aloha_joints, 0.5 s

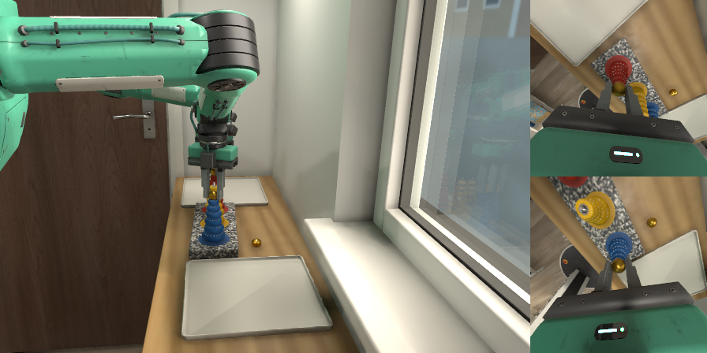R joints 94 6 -112 90 -86 68 26, 537 66 151, -1 1 -100, 83 -56 -1, 24. L joints 69 48 -79 100 75 -87 -99, 586 260 151, 0 0 -100, 50 -87 0, 25. Torso joints 701. Base. Camera 304 -922 516, 33 89 -30, 94 -34 2
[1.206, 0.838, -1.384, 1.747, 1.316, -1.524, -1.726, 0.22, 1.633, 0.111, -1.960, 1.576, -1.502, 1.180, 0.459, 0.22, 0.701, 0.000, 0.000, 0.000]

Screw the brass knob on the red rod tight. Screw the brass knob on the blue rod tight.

[1.224, 0.838, -1.406, 1.750, 1.323, -1.515, -2.128, 0.14, 1.652, 0.108, -1.983, 1.582, -1.485, 1.158, 0.863, 0.32, 0.700, 0.000, 0.000, 0.000]
